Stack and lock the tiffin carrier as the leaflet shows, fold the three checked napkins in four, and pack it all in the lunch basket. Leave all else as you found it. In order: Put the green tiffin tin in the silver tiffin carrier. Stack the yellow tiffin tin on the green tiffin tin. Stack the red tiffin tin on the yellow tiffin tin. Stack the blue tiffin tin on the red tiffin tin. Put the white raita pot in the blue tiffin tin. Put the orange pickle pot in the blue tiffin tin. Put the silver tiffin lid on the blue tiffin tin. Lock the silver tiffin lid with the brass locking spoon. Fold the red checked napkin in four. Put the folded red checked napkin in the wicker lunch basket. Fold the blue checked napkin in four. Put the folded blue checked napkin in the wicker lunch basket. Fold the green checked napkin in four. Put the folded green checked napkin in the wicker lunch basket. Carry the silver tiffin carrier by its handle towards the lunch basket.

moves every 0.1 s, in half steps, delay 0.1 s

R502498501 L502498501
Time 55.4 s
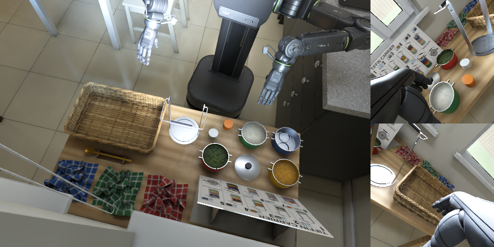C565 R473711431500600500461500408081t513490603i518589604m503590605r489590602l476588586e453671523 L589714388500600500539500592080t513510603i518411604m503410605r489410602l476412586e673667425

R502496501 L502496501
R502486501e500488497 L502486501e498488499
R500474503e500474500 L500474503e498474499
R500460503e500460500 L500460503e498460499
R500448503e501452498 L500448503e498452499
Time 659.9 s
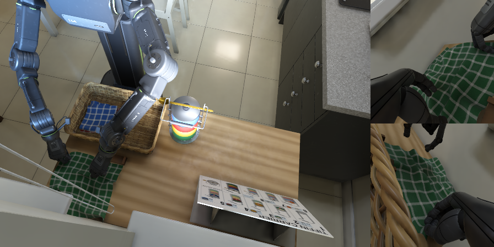C565 R383764332502600495533495406000t514537602i519546604m505548604r492534550l483534546e339717423 L426749316497600496561505579043t512489604i520433606m505432606r492466555l482467550e486671385

Ri500499500r500500498l500500498
Rr500500498
Rr500501498l500500498
Rl500501499
Rr500501499l500501499
hold
Rr500501499l500501499
R497494503
R496490502
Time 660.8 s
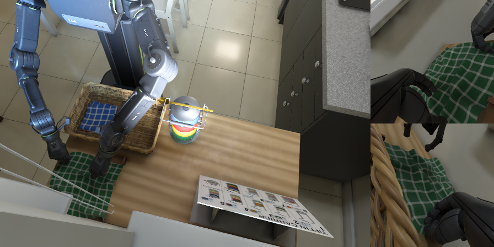C565 R383764332502600495533495406000t514537602i519546604m506548604r492536547l482535543e339717423 L426749316497600496561505579043t512489604i520433606m505432606r492466555l482467550e486671385

R494486500
R496486499t500503499i500498500
R497486500
R497488500m499498499
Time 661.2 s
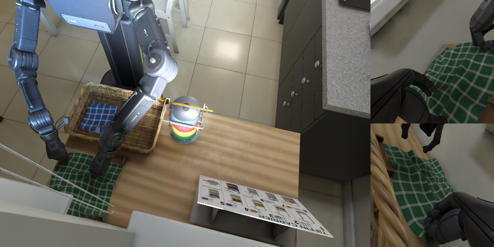C565 R383762332502600495533495406000t514537602i520546604m505547604r492536547l482535543e338717422 L426749316497600496561505579043t512489604i520433606m505432606r492466555l482467550e486671385

Rt500503499i499498499
hold
hold
R469494497
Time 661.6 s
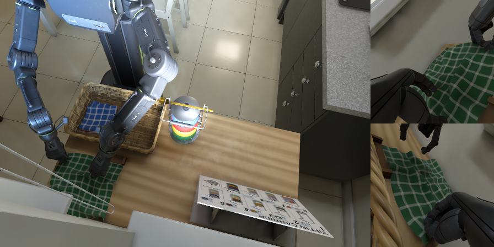C565 R382761332502600495533495406000t514538602i519546604m505546604r492536547l482535543e338716422 L426749316497600496561505579043t512489604i520433606m505432606r492466555l482467550e486671385

R438490492
R417486487
R414486487
R440490491
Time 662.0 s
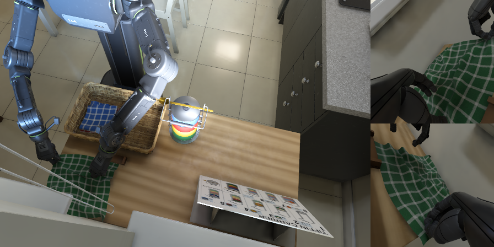C565 R373760330502600495534495406000t514538602i519546604m505546604r492536547l482535543e334715423 L426749316497600496561505579043t512489604i520433606m505432606r492466555l482467550e486671385

R469494497
hold
hold
hold
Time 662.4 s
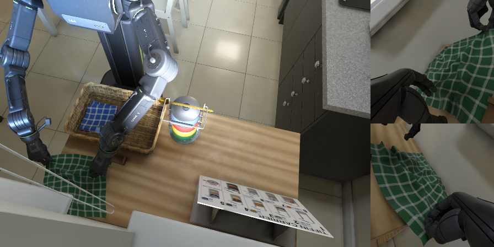C565 R367759329502600495534495406000t514538602i519546604m505546604r492536547l482535543e331714423 L426749316497600496561505579043t512489604i520433606m505432606r492466555l482467550e486671385

L495516512t500499500i500501500m500501500
L495536519t500497500i500502500m500503500
L492548525t501494499i500503499m500503499l500500499
L492548525t500498500i500502500m500502500l500501500
L493534520l500501500
